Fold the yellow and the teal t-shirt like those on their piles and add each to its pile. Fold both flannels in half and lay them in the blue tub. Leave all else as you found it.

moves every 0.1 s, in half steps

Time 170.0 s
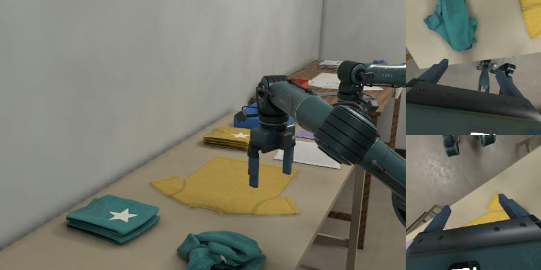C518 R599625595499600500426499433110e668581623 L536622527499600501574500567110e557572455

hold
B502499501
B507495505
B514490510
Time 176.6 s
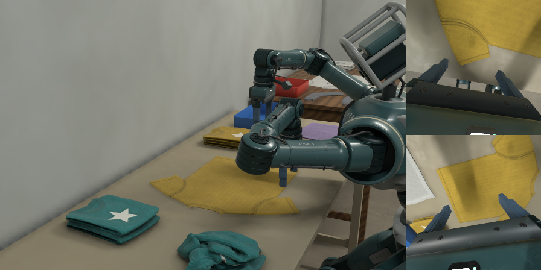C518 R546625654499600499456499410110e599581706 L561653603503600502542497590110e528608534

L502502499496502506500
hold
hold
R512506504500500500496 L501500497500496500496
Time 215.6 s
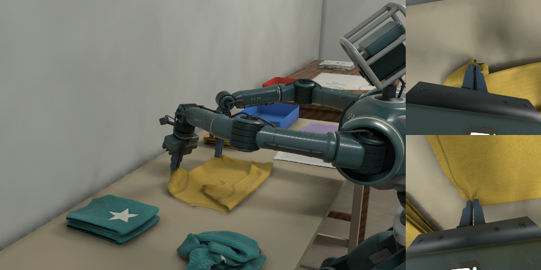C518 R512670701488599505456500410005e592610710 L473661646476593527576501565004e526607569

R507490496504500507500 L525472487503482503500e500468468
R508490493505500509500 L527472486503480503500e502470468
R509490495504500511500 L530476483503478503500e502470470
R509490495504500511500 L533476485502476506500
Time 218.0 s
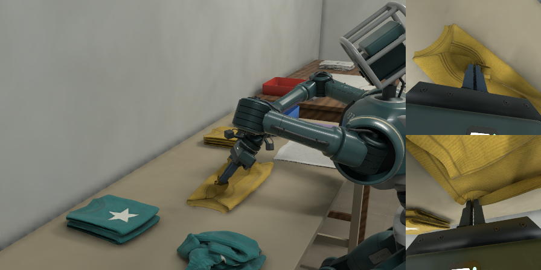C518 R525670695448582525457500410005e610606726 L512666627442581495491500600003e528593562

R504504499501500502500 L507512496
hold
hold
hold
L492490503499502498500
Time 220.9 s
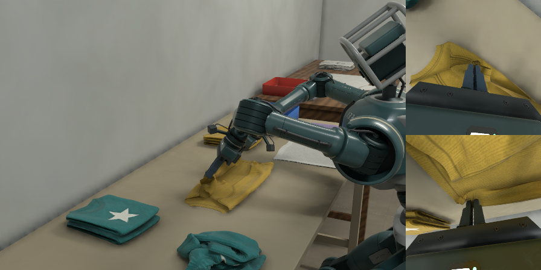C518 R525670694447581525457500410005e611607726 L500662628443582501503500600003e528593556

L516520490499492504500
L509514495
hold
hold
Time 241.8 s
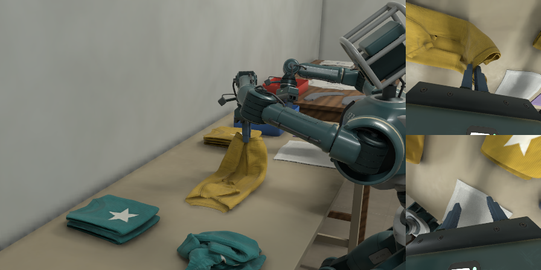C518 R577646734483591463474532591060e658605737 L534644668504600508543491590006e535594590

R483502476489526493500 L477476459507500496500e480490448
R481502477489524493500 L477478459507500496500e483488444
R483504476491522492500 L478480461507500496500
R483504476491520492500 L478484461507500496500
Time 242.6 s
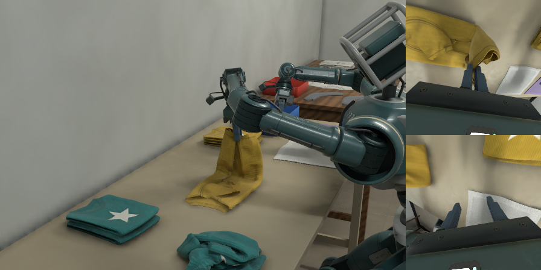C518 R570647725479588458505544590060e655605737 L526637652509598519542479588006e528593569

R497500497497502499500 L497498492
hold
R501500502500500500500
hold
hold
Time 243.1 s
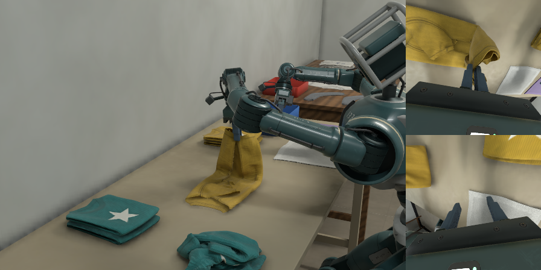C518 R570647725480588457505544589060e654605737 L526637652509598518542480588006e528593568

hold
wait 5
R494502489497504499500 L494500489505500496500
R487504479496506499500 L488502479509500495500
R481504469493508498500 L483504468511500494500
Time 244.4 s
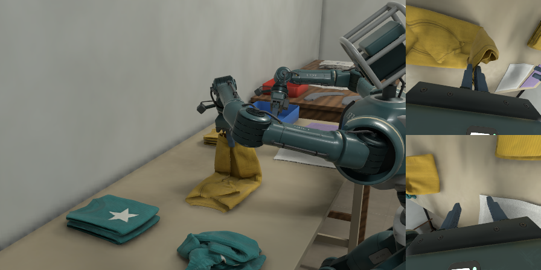C518 R563649715477585452516552584060e650605737 L520640641515594531541465584006e526599551

R468510456488514496500 L476518455518500492500
R468510456488512496500e474496498 L476524453518500490500
R467510454488512496500e472492497 L475530452520500489500
R468512456488512496500 L477534453520500489500
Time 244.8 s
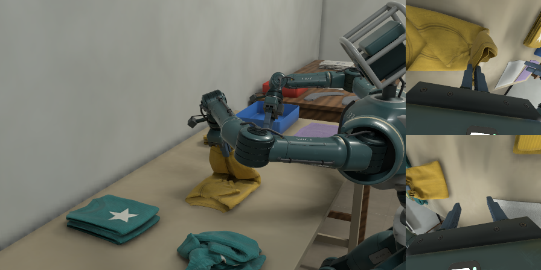C518 R556651705475581447525558577060e644604737 L515645631522587544538451579006e528607536

R469512458488512496500 L478538455520500491500
R468512456489512498500 L479540458518500492500
R468510456489510499500 L478540461518500490500
R470510455491506499500 L479538465516500490500
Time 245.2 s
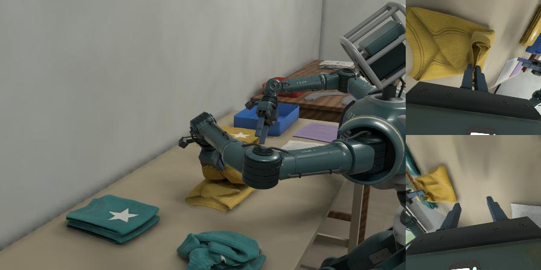C518 R549653696472577443533564570060e638605736 L510653621527578556534438571006e531616525

R472508457 L483536468514500493500
R476508460498500501500 L486534471513500494500
R477508464497500503500 L487534475513500494500
R479506469 L489528480511500496500
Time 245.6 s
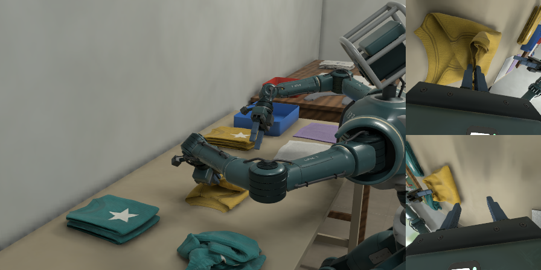C518 R543655687471575441533566568060e632606735 L507661615531571563531429564006e534622519

R485504474 L492522484508500497500
R492502484 L497512491504500499500
hold
L500500500
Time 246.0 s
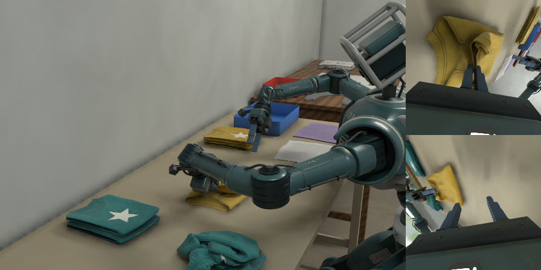C518 R541656683471575440533566567060e629606734 L506664613532568566530427561006e535623518

hold
hold
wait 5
L500500500500500500526
hold
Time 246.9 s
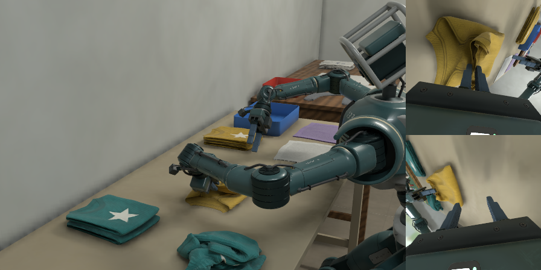C518 R541656683471575440533566567060e629606734 L506664613532568566530427561013e535623518

hold
hold
hold
hold
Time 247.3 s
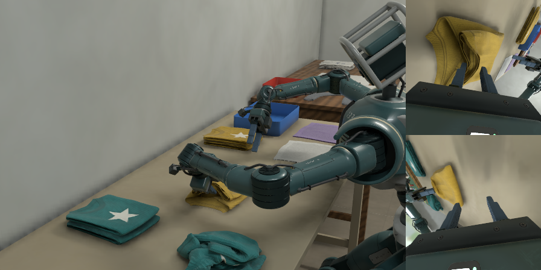C518 R541656683471575440533566567060e629606734 L506664613532568566530427561032e535623518

L499498498
L494484489496502506500
L490472482491506511504e501476496
L492470484490510514500e498476501
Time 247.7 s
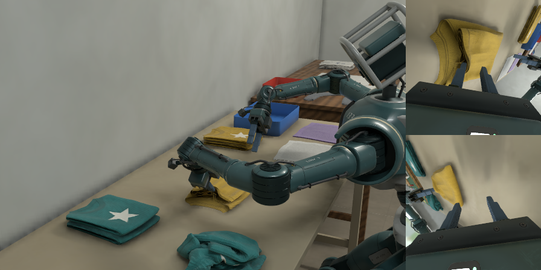C518 R541656683471575440533566567060e629606734 L505660610530572562535431563036e535621517

L494476489491512516506e497480503
Re502496499 L498480494493516515500e496482512
L500482500493520515500
L501482502491520518500
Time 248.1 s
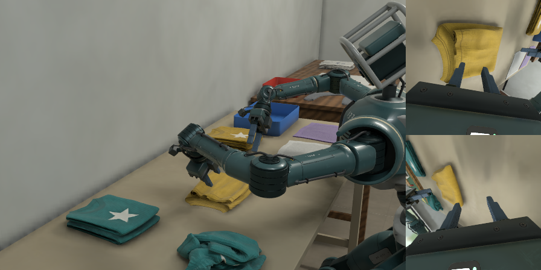C518 R541656683471575440533566567060e629605734 L504655609528579554551440562039e534617519

L501484504492520520505
L504486505492522520500
L504486507490524520503
L505488509491526522500
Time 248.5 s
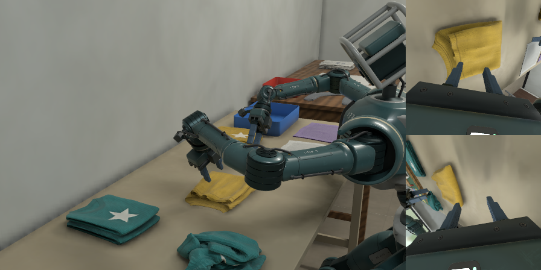C518 R541656683471575440533566567060e629605734 L505652611524587544569453555046e532614523

L503492509491526522503
L503496509491524522500
L504498511491526522503
L506500513490530520500
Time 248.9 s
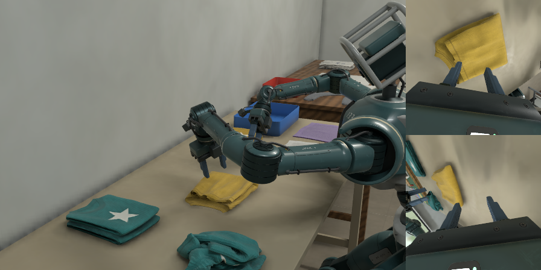C518 R541656683471575440533566567060e629605734 L506651613516593533585470542052e530612527

L508502516491532516500
L510502518492532513500
L511504520491534511504e491486530
L512504521490534514500
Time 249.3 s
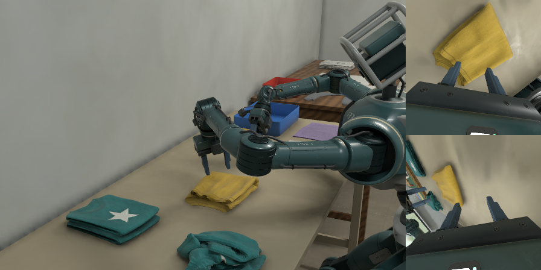C518 R541656683471575440533566567060e629605734 L508652617514596523596481521056e528610534

L510504524490532514503
L512504523492532513500
L510506522492532513500
L509506520491530511500
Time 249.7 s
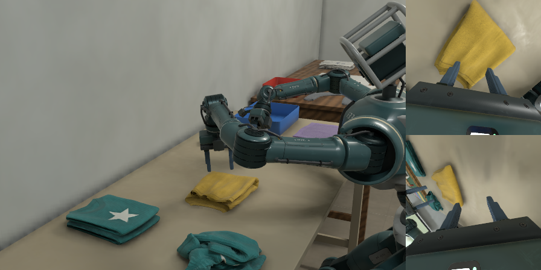C518 R541656683471575440533566567060e629605734 L510653622508599513600492499059e526608542

L508506518493528511503
L508508516492528509500
L506510513492528507500
L506512511494526506500
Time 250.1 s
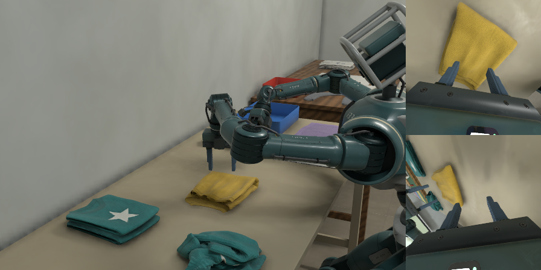C518 R541656683471575440533566567060e629605734 L512655625504600506598497478062e525607548

L505514509496524506503
L503516509495524504500
L503516508493522504500
L503516508495520504500
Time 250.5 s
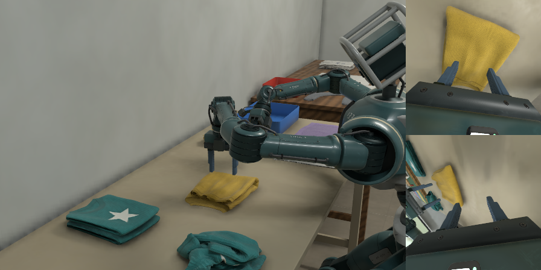C518 R541656683471575440533566567060e629605734 L513658627501600501592499462065e525608552

L504512505497516503500
L501508502
L500502500498502501500
hold
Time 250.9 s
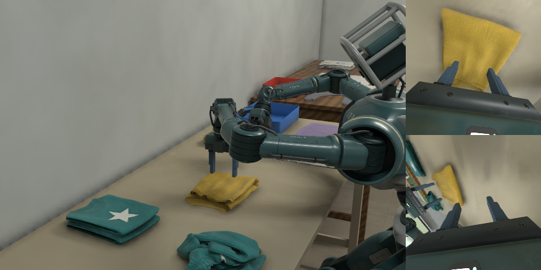C518 R541656683471575440533566567060e629605734 L513660627500600500590500457065e525609553

hold
R494504487498500501500 L499492492500494500500e502486493
R487510475496500501500 L499482485500490500500e503482484
R481514464496500501500 L497474478500486500500e503488478
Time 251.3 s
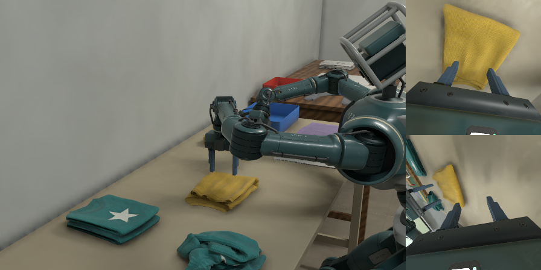C518 R539657680470574439532568566060e627606733 L513657625500600500592500461065e525607552

R477514457496500501500 L497472473500482500500
R474516450494500502500 L497468467500478500500
R474518448492500503500 L500464462500476500500
R474518450492500503500 L500464456500474500500
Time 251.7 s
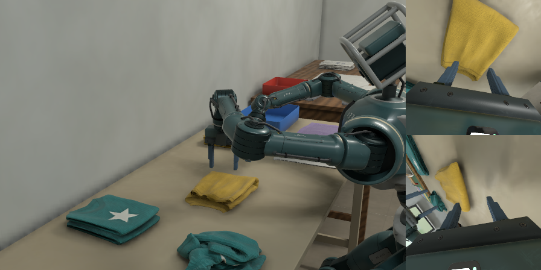C518 R533661669469570436531571563060e620608731 L512650618500600500597500477065e526604546

R477516453495500504500 L498466450500472500500
R479514458495500504500 L499470441500470500500
R484512465 L499474435500468500500
R486510473496500501500 L500476426500466500500
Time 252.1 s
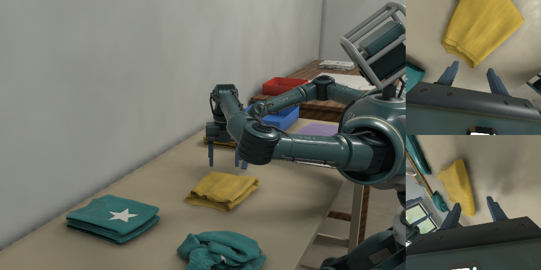C518 R529664661468568434530574561060e614611728 L512644605500600501600500500065e529603534

R487510475496500501500 L502478419500464500500e527492431
R490510478 L504478412498464501500
R491508480499500503500 L505480410497464499500
R492508482497500503500 L505482405499464498500
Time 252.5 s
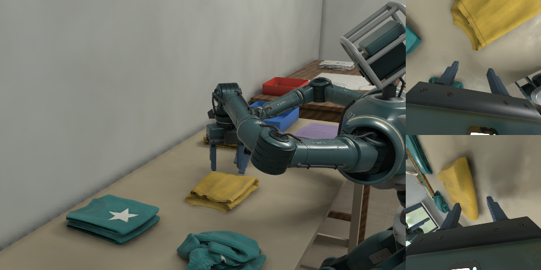C518 R527666656467566432529575559060e610612726 L513639586500600500596500527065e536602519

R491508480 L509484402500462500500
R491506480498500501500 L511486403498462501500
R489504480498500501500 L512488405498464501500
R489502480498500501500 L512490411499464498500
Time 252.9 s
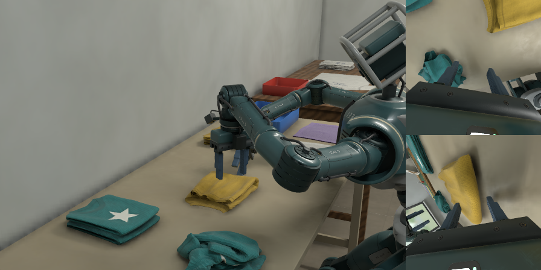C518 R525667652467565431528576558060e607614724 L516636565499600500585500552065e547606503

R490500476 L514490413499464498500
R490500476 L518492416500466500500
R490500476 L518492424498468501500
R492500484 L513494445498476501500
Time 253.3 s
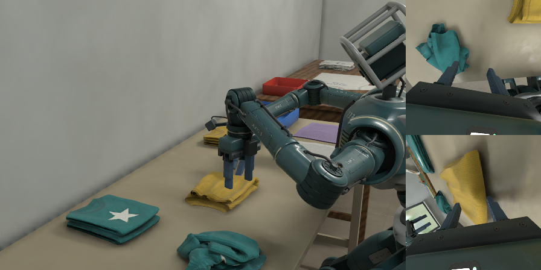C518 R523667646467564431528577558060e604614722 L520635548500600500570500572065e558611493

R494500489 L508496468500486500500
R496500493 L506498475500490500500
R496500493 L507500477499490498500
R496500493 L505500484
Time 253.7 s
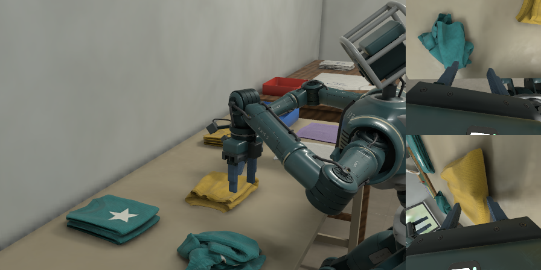C518 R522667645467564431528577558060e602614721 L521634542500600501564499577065e563613490

R497500492 L502500493500498500500
hold
hold
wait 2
R496500495
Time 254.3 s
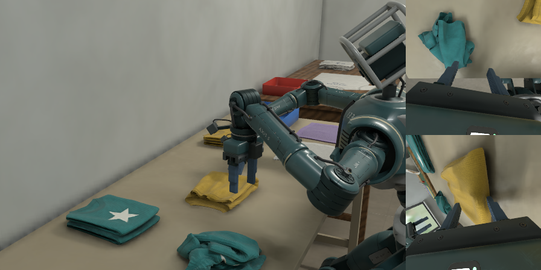C518 R522667644467564431528577558060e602613720 L521634542500600501564500577065e563613490

R495502491
R494502489
R495502491
R494502489
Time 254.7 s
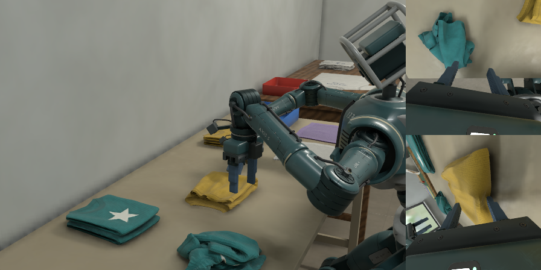C518 R520667642467564431528577558060e600614719 L521634542500600501564500577065e563613490

R496502489
R496500489
R495500491
R494500489
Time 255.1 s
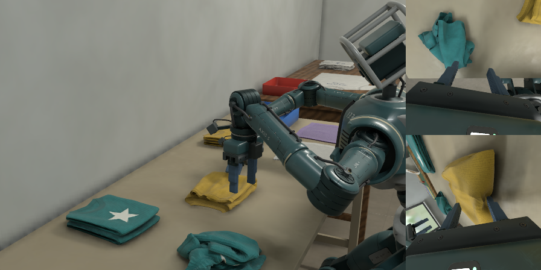C518 R519667640467564431528577558060e598614717 L521634542500600501564500577065e563613490

R494500489
R495500491
R498500494
hold
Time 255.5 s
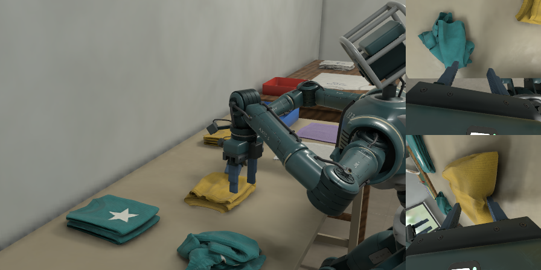C518 R518667638467564431528577558060e597614716 L521634542500600501564500577065e563613490

hold
hold
R500500500498502501493
R500502500498502501487
R500504500500500500500
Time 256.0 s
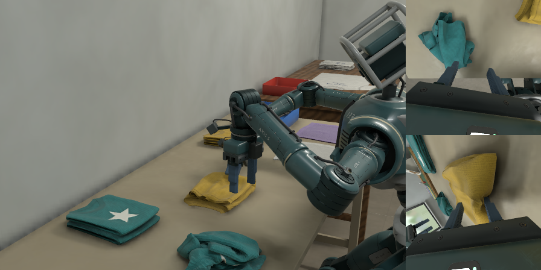C518 R519668638466564431528577557047e597614716 L521634542500600501564500577065e563613490

R500506500500500500492
R501504502500500500500
R501504502500500500493
R501504502
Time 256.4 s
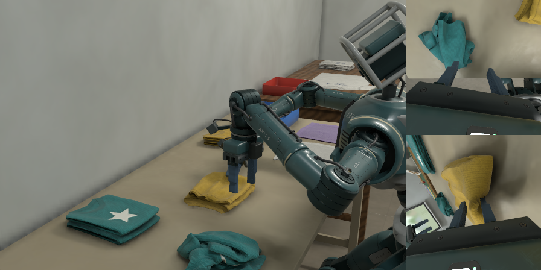C518 R519669638466564431528577557032e597614716 L521634542500600501564500577065e563613490

R500504500500500500491
R501504502
R501504502500500500490
R501502502500500500490
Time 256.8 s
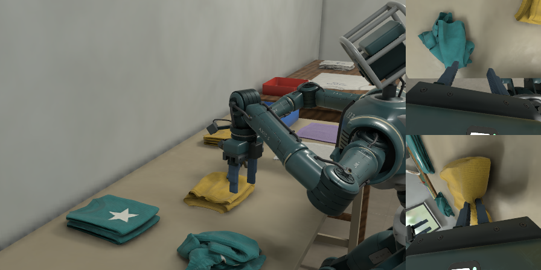C518 R519669639466564431528577557013e598615716 L521634542500600501564500577065e563613490

R501502502500500500493
R501502502500500500493
R501502502
R501502502
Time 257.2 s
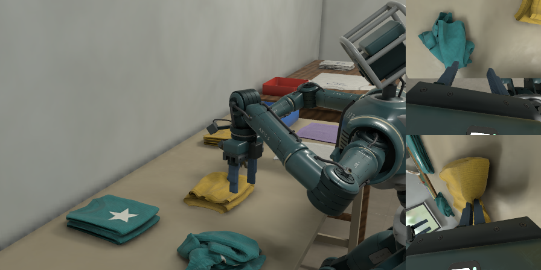C518 R519670639466564431528577557005e598615717 L521634542500600501564500577065e563613490

hold
hold
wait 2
R499486498504500499500
R499472498506500498500
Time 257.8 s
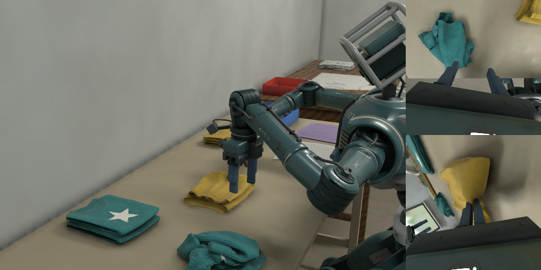C518 R519668639467565432528576558005e598614716 L521634542500600501564500577065e563613490

R501462496508500497500
R498460494508500497500
R497456492509500497500
R495454491511500494500
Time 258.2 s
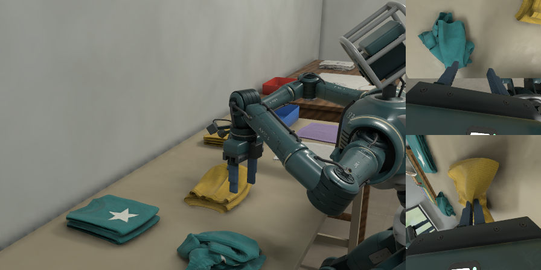C518 R518659637468570436530572563005e596605714 L521634542500600501564500577065e563613490

R494454489513500494500
R494454487513500494500
R494458487513500494500
R494462487513500494500
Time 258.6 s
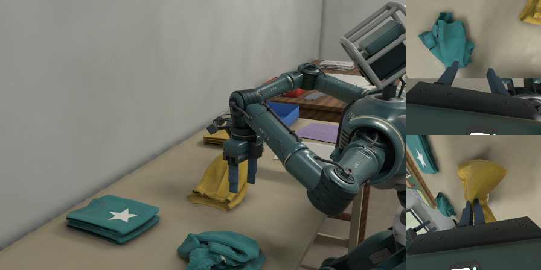C518 R517649635472577443534564569005e594596709 L521634542500600501564500577065e563613490

R493466486513498494500
R494472487511500494500
R496484493506500498500
R499494498
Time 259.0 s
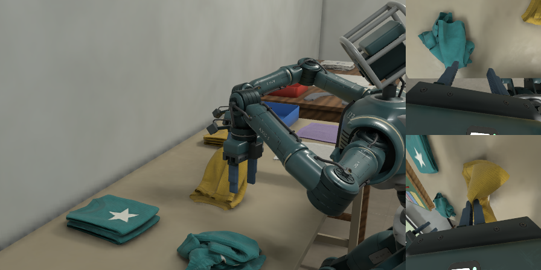C518 R516645633474581447535558573005e592590703 L521634542500600501564500577065e563613490

hold
hold
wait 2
R496484495506500498500
R494464489511500494500
